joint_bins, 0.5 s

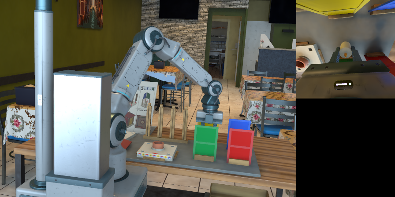R joints 15 36 -34 98 24 53 -58, 465 -335 86, 1 0 -100, -2 -100 0, 36. Torso joints 491. Base. Camera -994 -339 504, 97 18 -17, 20 -98 5

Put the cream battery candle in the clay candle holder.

78 81 120 187 105 109 169 74 128 128 128 128
